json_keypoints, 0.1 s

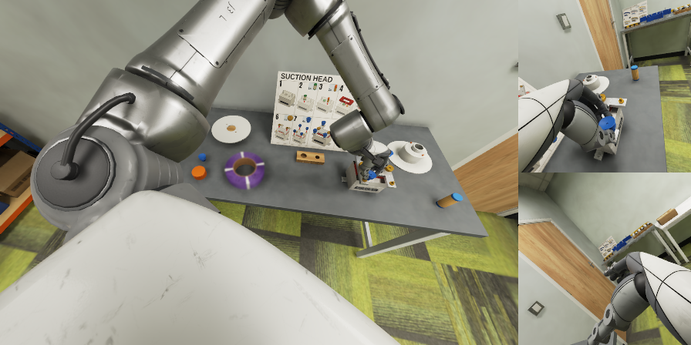R 378 -479 326, 94 30 -17, 31 -95 6, 104, tips 9 -10 133, 25 112 135, 7 113 135, -11 113 131. L 577 -54 141, -4 -29 -96, -91 41 -8, 16, tips 16 -35 134, 26 -68 135, 7 -66 134, -11 -47 60. Base. Head 38 57. Camera 110 41 620, 43 34 -84, 62 -79 0
{"right": {"points": [265.4, -514.5, 346.6, 358.7, -420.1, 321.8, 397.4, -537.3, 329.8], "thumb": [8.8, -10.0, 133.1], "index": [24.9, 112.2, 134.9], "middle": [6.5, 112.7, 135.3], "ring": [-11.4, 113.1, 131.3]}, "left": {"points": [581.8, -18.9, 255.7, 560.4, -46.6, 139.5, 593.2, -61.1, 142.5], "thumb": [16.0, -34.7, 134.0], "index": [25.7, -68.1, 135.1], "middle": [6.6, -65.8, 134.4], "ring": [-10.7, -46.7, 60.4]}, "base": [0.0, 0.0, 0.000], "head": [0.664, 0.987]}

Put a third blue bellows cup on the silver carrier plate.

{"right": {"points": [265.4, -514.4, 346.7, 358.6, -420.1, 321.7, 397.3, -537.3, 329.9]}, "left": {"points": [583.3, -17.2, 254.8, 568.8, -47.9, 139.3, 587.9, -56.4, 141.0], "thumb": [16.0, -48.6, 129.7], "index": [24.5, -60.7, 133.0], "middle": [6.8, -60.7, 132.5], "ring": [-10.7, -46.0, 60.7]}, "base": [-0.1, 0.1, 0.000], "head": [0.662, 0.987]}
